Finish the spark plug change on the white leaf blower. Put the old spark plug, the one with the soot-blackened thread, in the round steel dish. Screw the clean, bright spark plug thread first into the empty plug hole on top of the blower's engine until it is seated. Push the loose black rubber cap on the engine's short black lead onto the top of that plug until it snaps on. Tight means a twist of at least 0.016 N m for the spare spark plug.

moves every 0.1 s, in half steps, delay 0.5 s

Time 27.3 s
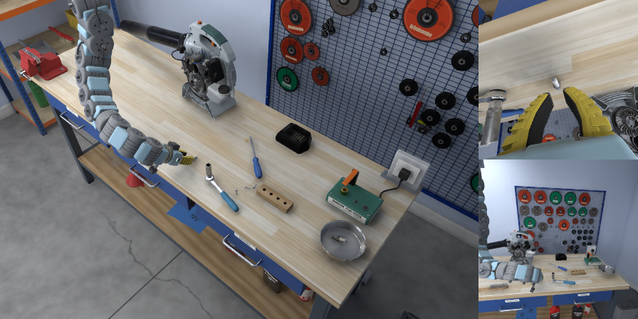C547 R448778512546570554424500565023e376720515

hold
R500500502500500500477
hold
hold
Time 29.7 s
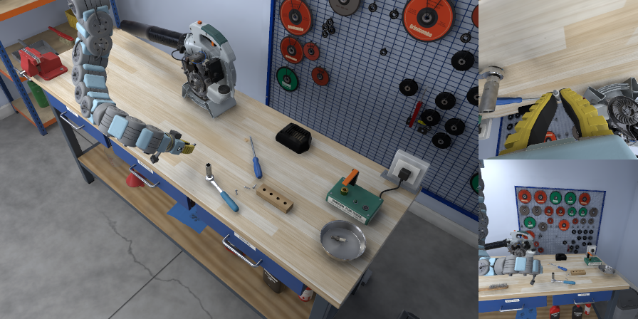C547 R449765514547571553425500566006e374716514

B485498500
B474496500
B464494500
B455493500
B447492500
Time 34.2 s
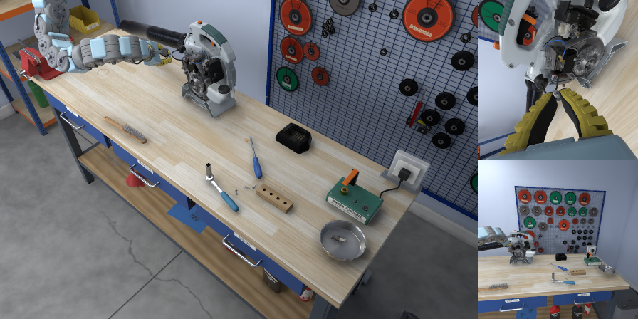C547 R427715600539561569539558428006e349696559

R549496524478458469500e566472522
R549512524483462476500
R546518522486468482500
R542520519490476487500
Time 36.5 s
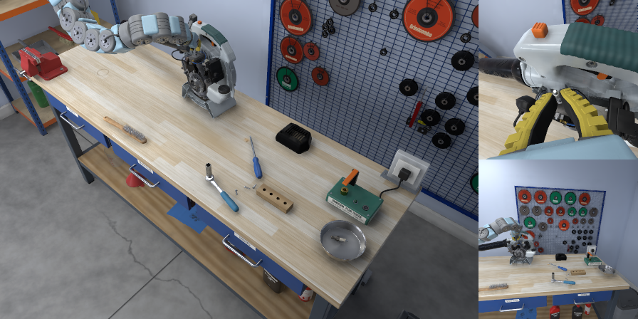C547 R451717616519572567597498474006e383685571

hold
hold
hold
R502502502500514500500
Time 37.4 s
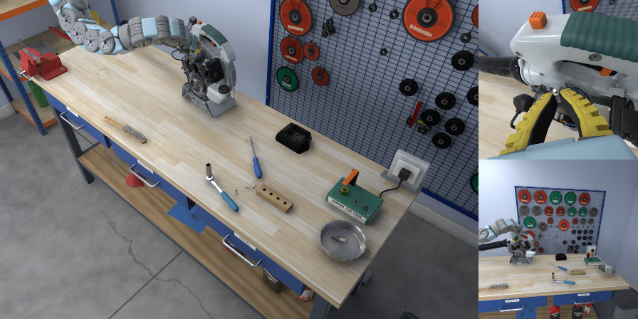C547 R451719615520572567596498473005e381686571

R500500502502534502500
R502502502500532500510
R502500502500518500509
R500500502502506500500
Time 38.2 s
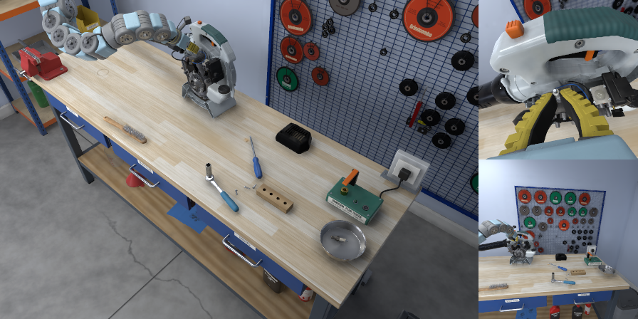C547 R450719616550572549571498430017e364688570

R507488507476500527500
R505490505473494523497
R504496502469464502500
R502498502466430480500
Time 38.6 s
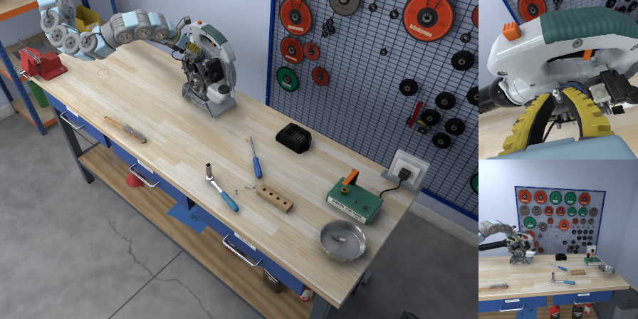C547 R450719616549573547571498429016e367686571

R500498500466414469500e506488499
R500498502466410465500
R502500500466410465500
R500500500466412465500
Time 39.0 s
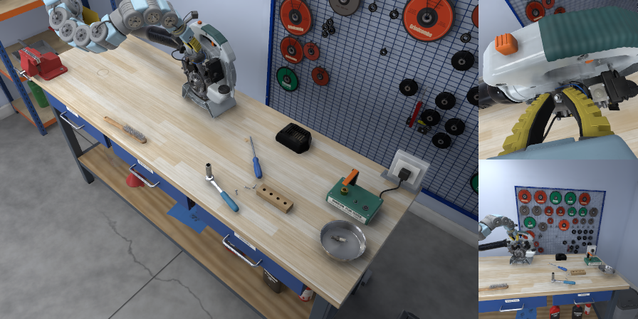C547 R451717617535587535575497434015e378678576

R500498500466412465500e500492498
R498500498466410467500
R500500500466410467500
R500500502468410466500
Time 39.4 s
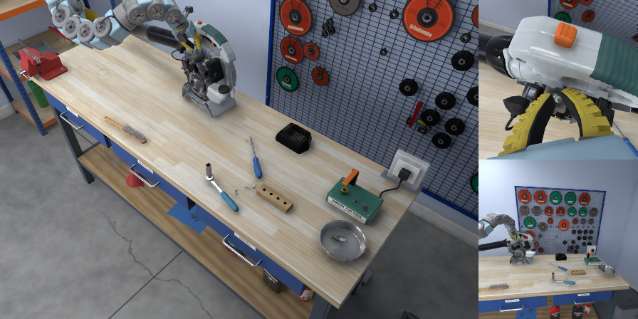C547 R451717617533588534594466496015e379677576

R500500502468412466500
R500500500470418468500e499494496
R502500498480450481500
R500500498493482493500
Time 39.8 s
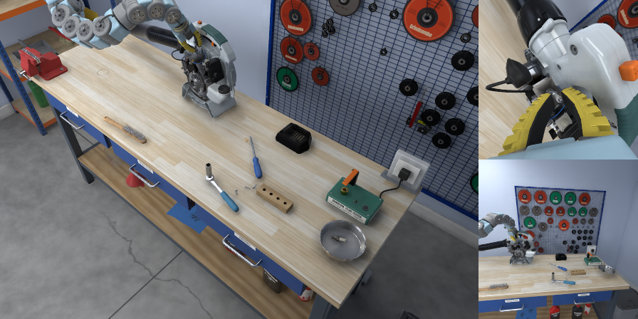C547 R451717617533589533562454563015e379676576

hold
hold
R500500500516542516485
R500500500530582532500
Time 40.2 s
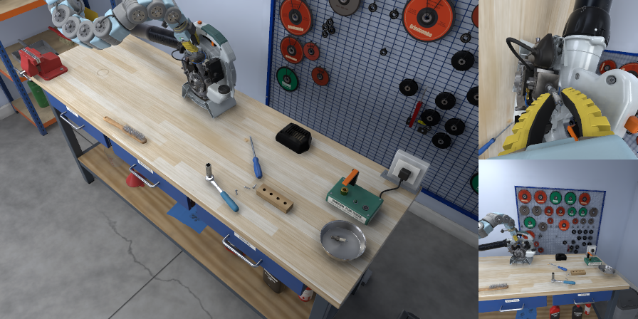C547 R451717617533588533501465594015e379676576

R500500502536596537500
R500502498536598537500e500498500
R500502498536598537500
R500502500538596537500
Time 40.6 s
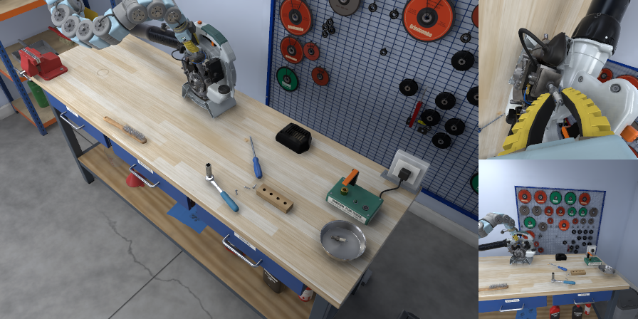C547 R451717617533588533502464593015e379676576

R500502500538596535500
R500502500538598537500e496502499
R500502498540598537500
R500502498540598535500
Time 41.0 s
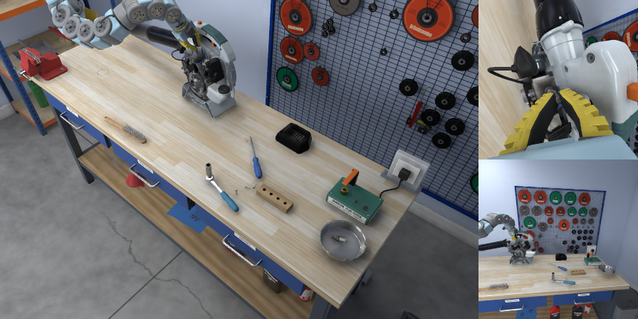C547 R451717617533589533577455546003e379676576

R500502498538598535500e496504498
R500502498536596535500
R500502500536596535500
R500502498538598537500
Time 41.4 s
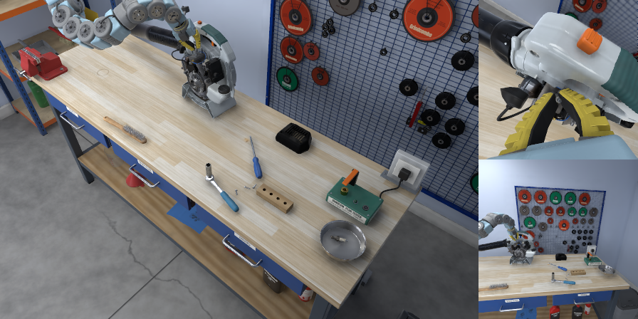C547 R451717617532589533594473479003e379677576

R500502498540598537500e500504500
R500502500538598537500
R500500500538596537500
R500500498540596535500
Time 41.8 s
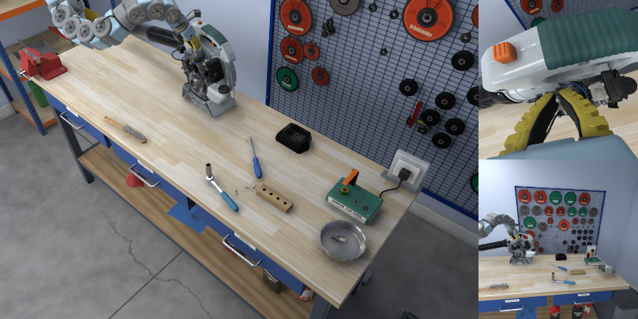C547 R451717617534588533548514413003e379678576

R500500498538598535500e496504498
R500502498536598535500
R500502500538596535500
R500500500538598535500
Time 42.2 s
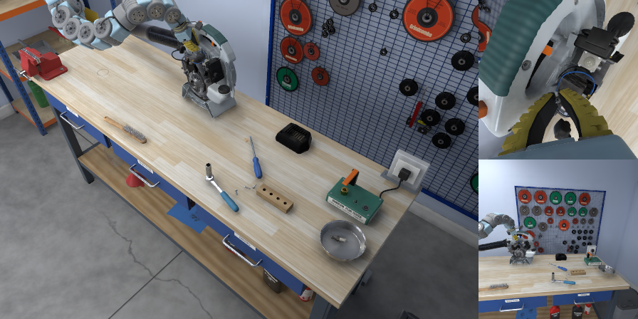C547 R451717617533589532480540410004e380678577

R500500498540598537500e503510504
R500500498534584531510
R500500498507514505508
R500502500481442477500
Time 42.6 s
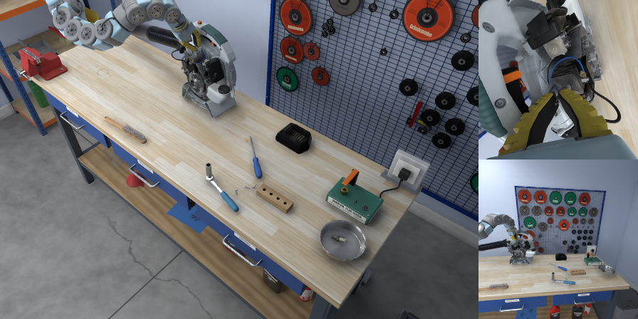C547 R451717617534588532419545463003e379680578

R500500502468410466500e493490489
R500500502464404463500
R500500500464402463500
R498502500464402463500
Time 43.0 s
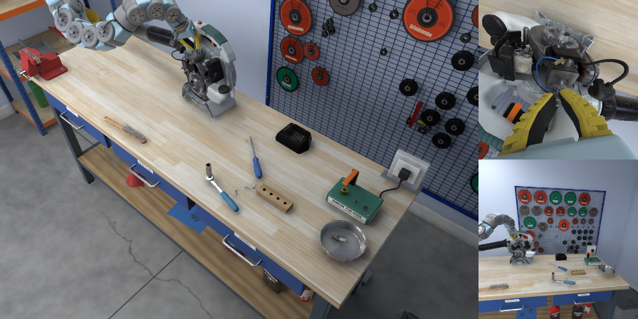C547 R451717617533589532407525527017e380681579

R500500500464404463500e497490494
R500500500464404465500
R502500498464404463500
R500500500464404463500
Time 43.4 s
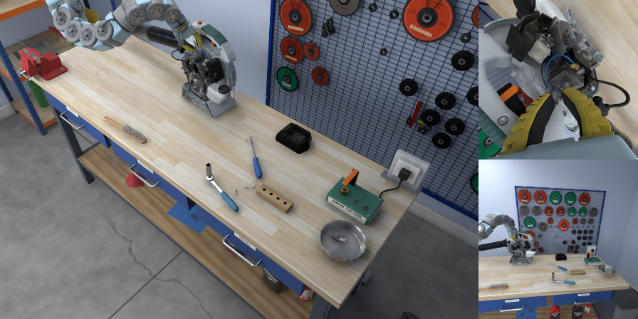C547 R452717617534588533422546458015e379680577

R500500500462404463500
R502498500462404463500e501490496
R500500500464404463500
R500500500464402465500
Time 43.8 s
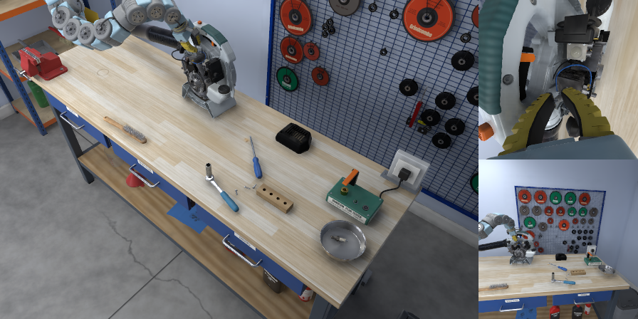C547 R451717617533588533486540409015e379679577

R500500500464402465500
R502500500464404463500e501494496
R498500500464404463500
R498500500462404463500
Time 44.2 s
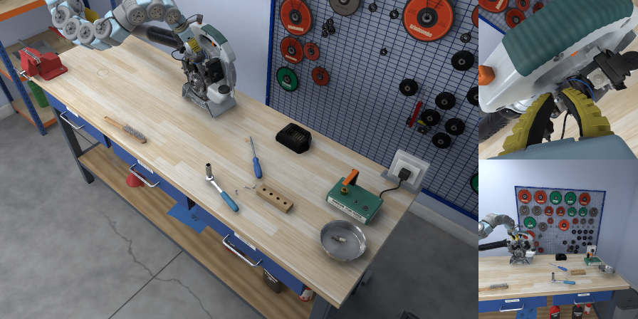C547 R451717617534588534567503426015e379678576

R500500500464404463500
R500500500464402463500e502494498
R502500498464404463500
R500500500464404463500
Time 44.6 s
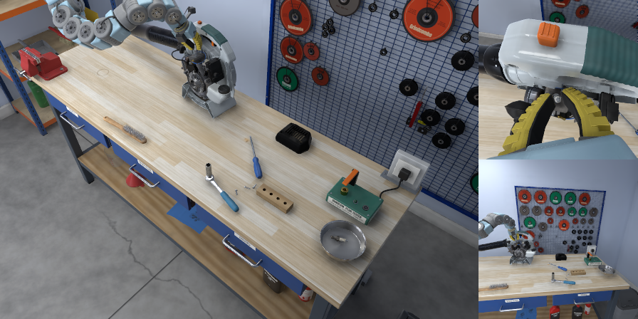C547 R451717617533588534594467494015e379677576

R500500502462402463500
R500500502466410465500e500496500
R500500500480444479500
R500500500493482493500
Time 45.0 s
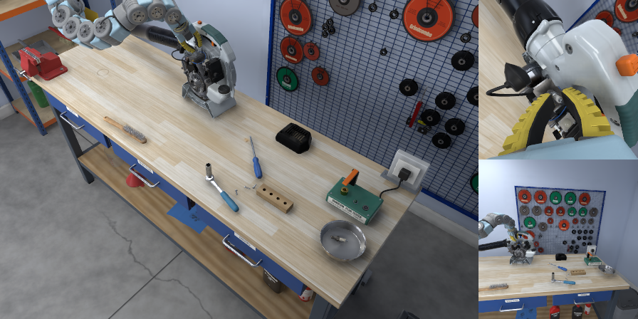C547 R451717617533588533566453559015e379676576

hold
R498500500500500500500
hold
R500500500502506502485
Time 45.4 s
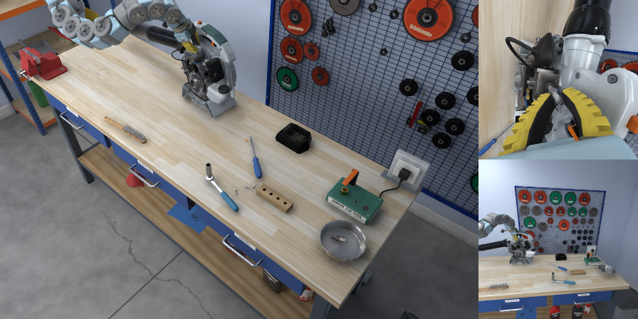C547 R451717617533589533499465594015e379676576

R502500500516542516500
R500500500530578530500
R500500500534594535500e498496500
R500502500536596537500
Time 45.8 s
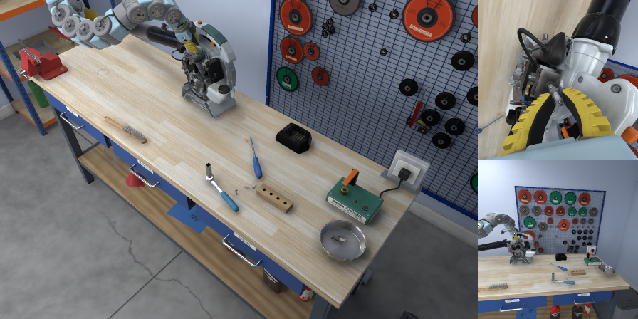C547 R451717617533589533498466594015e379676576

R500502500538596535500
R500502498536598535500
R500502498538598537500e500502500
R500500500540596537500
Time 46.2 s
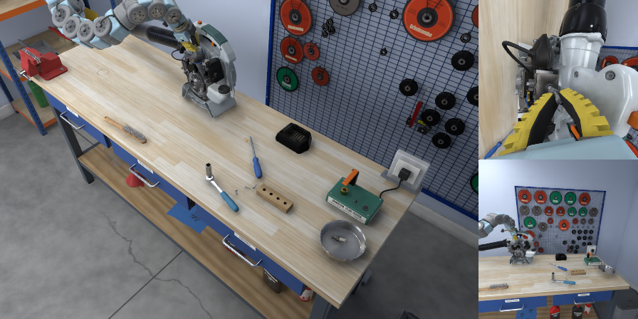C547 R451717617533589533539456581004e379676576

R500500500540596535500
R500500498540598535500
R500500498538598535500e496502498
R500502498538596535500
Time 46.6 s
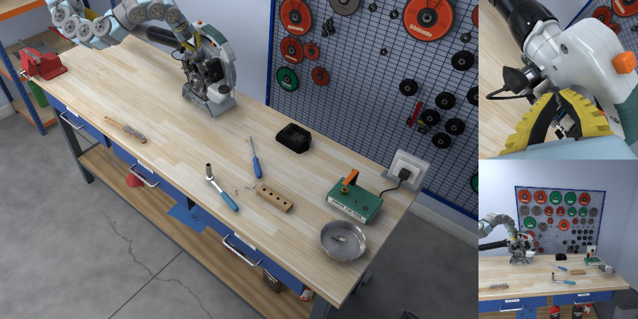C547 R451717617533589532592462508004e379676576

R500502500538598535500
R500500498538598537500e500502500
R500500498538596537500
R500500500538596537500
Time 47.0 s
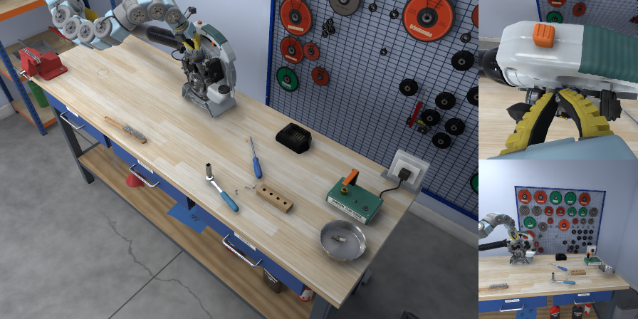C547 R451717617533588533582491443003e379677576

R500500500538598537500
R500500500540598535500e498504500
R500500498538596535500
R500500498538596535500
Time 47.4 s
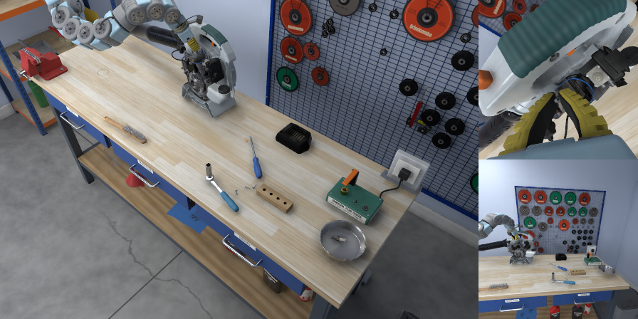C547 R451717617534588533520528406004e379678576

R500500498538598535500
R500500500538598537500e502504502
R500500500540596537500
R500500500534582531510
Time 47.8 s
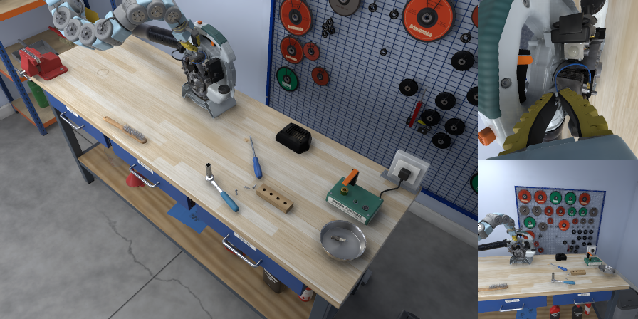C547 R451717617534588533437547438003e379679577

R500500498507516505508
R500500500481442477500
R500500502468408464500
R500500500464404463500e493490491
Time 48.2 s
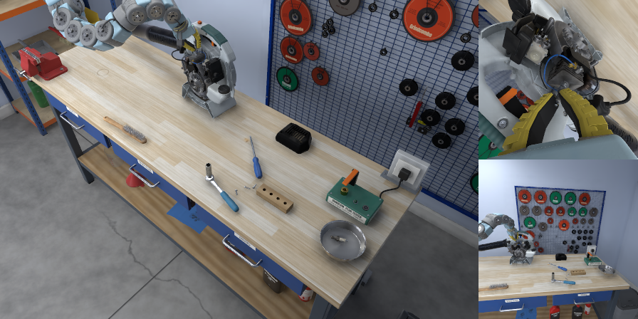C547 R451717617533589531406535501004e380680578

R500500500464404463500
R500500500464404463500
R498502502464402463500
R500500500462404463500e499488494
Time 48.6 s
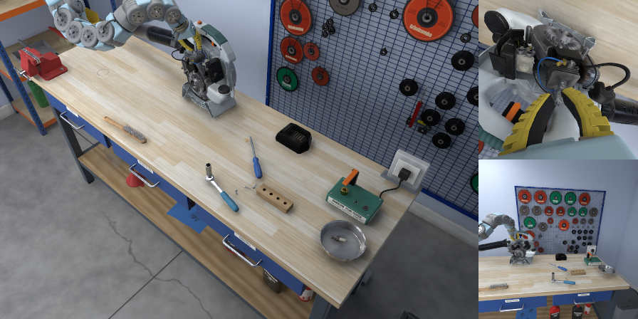C547 R451717617533588533407537496015e379681578

R502500498462404463500
R502500500464404463500
R500500502464404465500
R500500500464404465500
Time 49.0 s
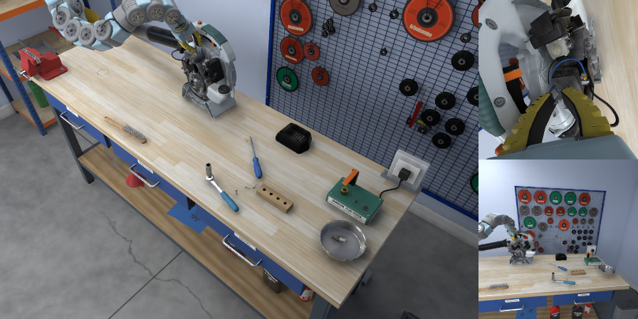C547 R451717617534588533450547427015e379679577

R500498500464402463500e502492496
R500500500464402463500
R500500500462404463500
R500500500462404463500
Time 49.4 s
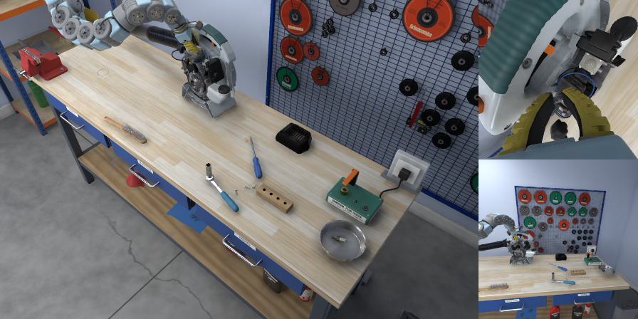C547 R451718617534588534525526407015e379678576

R500500498464404463500e501494496
R500500498464404463500
R500500500464404463500
R499500504464404463500
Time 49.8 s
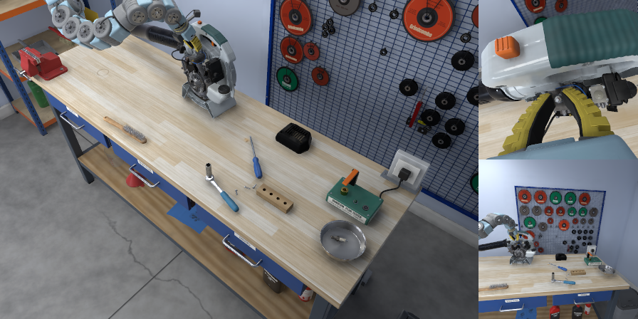C547 R451717617533588534589484456015e379677576

R500500500462404463500e500494500
R500500498462402463500
R500500500464402463500
R500500502466410467500
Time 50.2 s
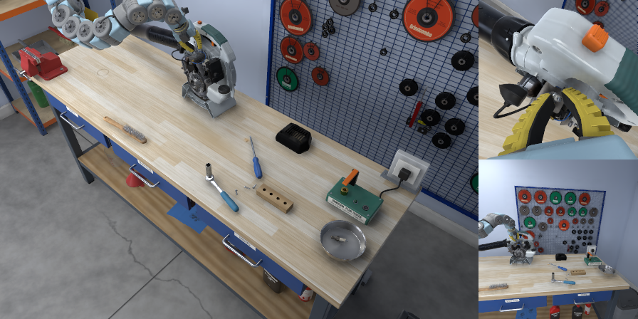C547 R451718617533588533588458523015e379677576

R500500500478444479500
hold
hold
hold
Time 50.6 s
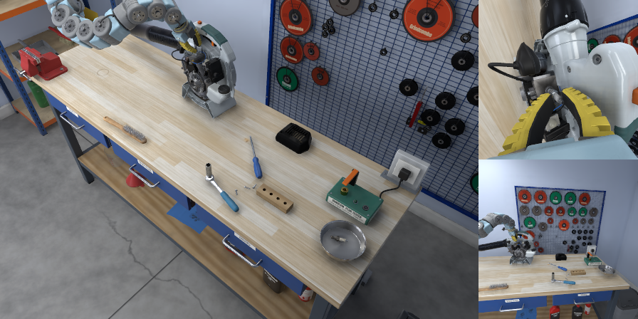C547 R452718617533588533533456584015e379677576

R500500500516542516485e498494498
R500500500530582530500
R500500502536594537500
R498500500536596537500
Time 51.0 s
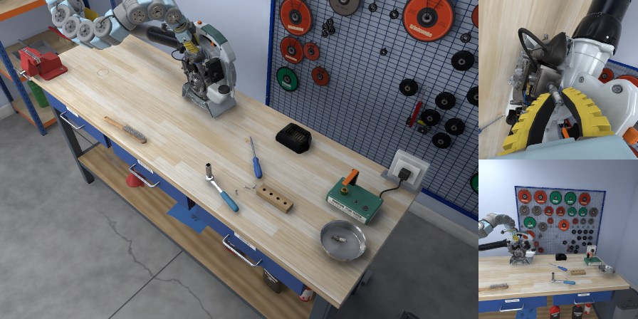C547 R451718617533589533498466594015e379677576

R500502500536598537500e498498500
R500502500536598535500
R500500500538596535500
R500500498540596537500
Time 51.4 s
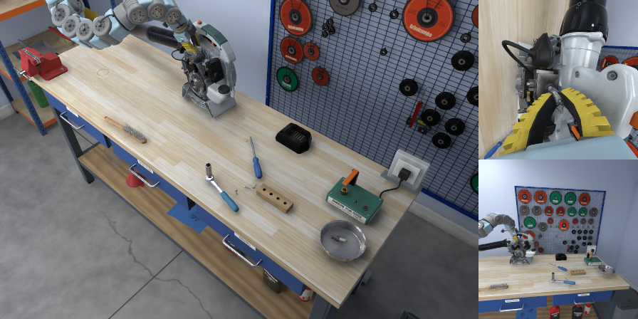C547 R452717617533588533539456581006e379676576

R500500498540598537500e498502498
R500500498540598535500
R500500498538596535500
R500502498536598535500
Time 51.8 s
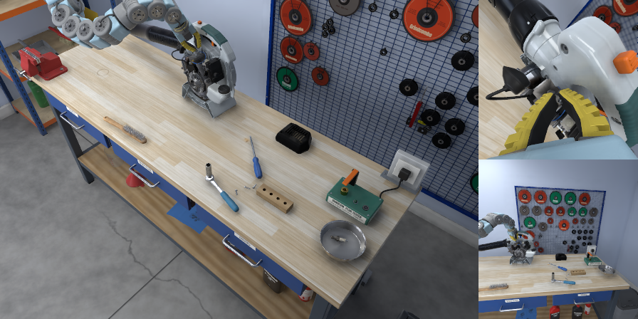C547 R451718617533589532592462509004e379677576

R500502498536598535500e496502499
R500500498538596535500
R500500500538598537500
R500500500538598537500e500504502
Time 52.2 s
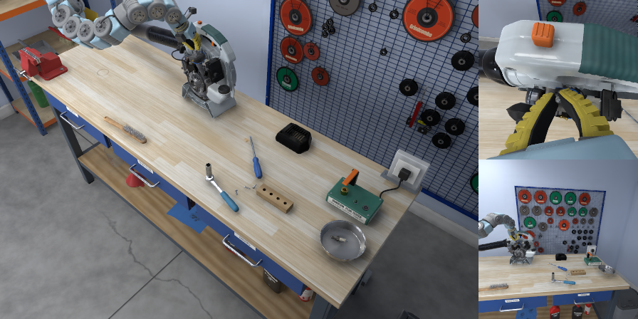C547 R451717617533588534582491443003e379677576

R500500500540596535500
R500500498540596535500
R500500498538598535500e498504500
R500500498538598535500
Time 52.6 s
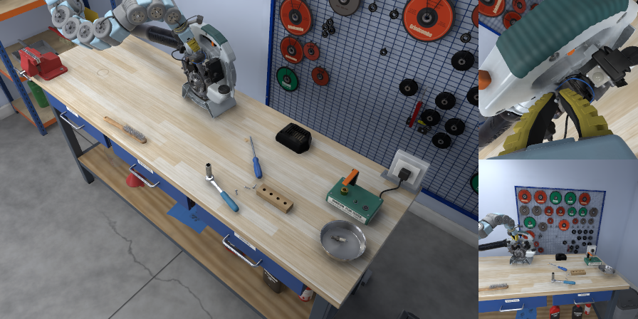C547 R451718617534588532510531405004e379678577

R500500498538598535500
R500500498538596537500e502508502
R500500498540596537500
R500500498534584531510
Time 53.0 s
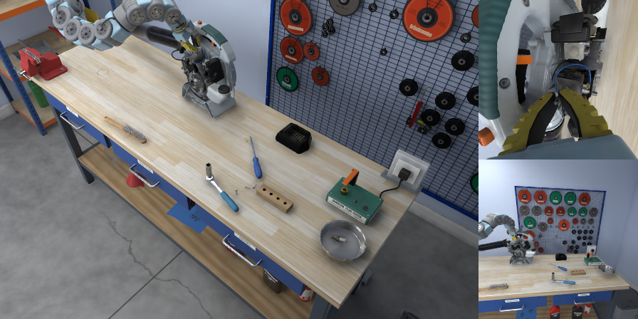C547 R451717617533588533445546431004e379679577

R500500498507516505508
R500500502481442477500e495492491
R500500502468408466500
R498500500464404463500
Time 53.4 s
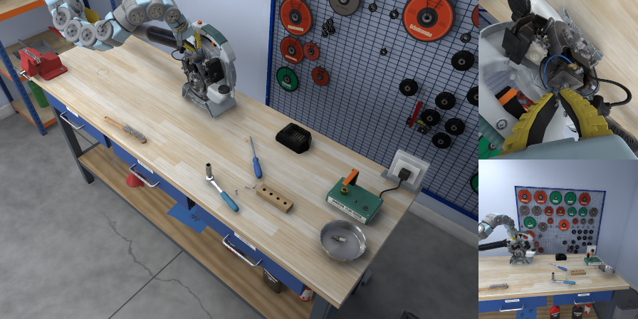C547 R451718617533589532406535501004e380681578

R500500500464404463500
R500500500464402463500e499492494
R500500500464402463500
R500500500464404463500
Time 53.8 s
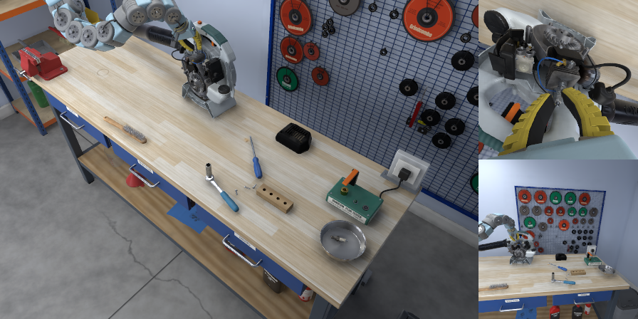C547 R452717617534588533407537496015e379680578

R500500500464404463500
R502500500462404463500e499490496
R500500500462404463500
R500498500464404463500
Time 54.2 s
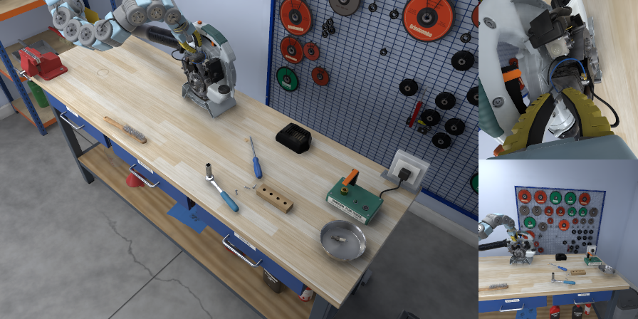C547 R451718617534588533450547427015e379679577

R500498500464404463500
R500500500464404463500e504494499
R500500500462404465500
R500500498462404463500
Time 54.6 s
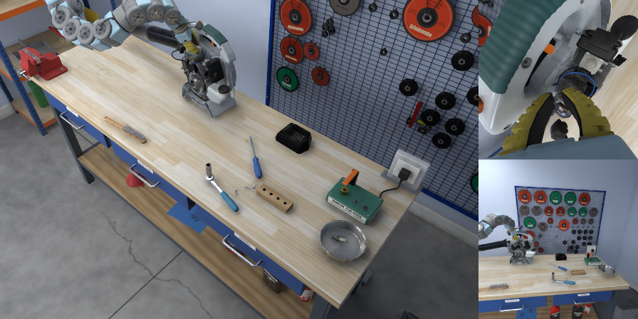C547 R451718617534588533535521409015e379678576

R500500502464402463500
R500500500464404465500
R500498500464404463500e502490498
R500500500464404463500
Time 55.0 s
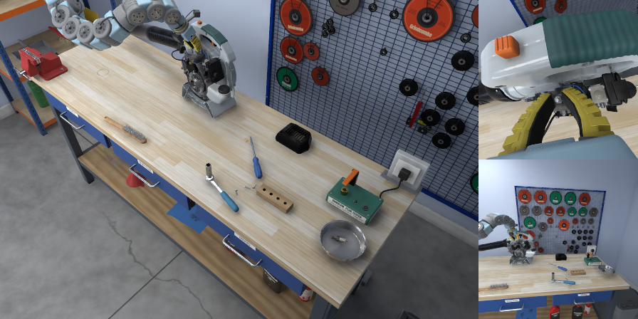C547 R451718617533588534584488448015e379677576

R498502500462404463500
R500500500462404463500
R500500500464402463500
R502500502468410466500e500496498
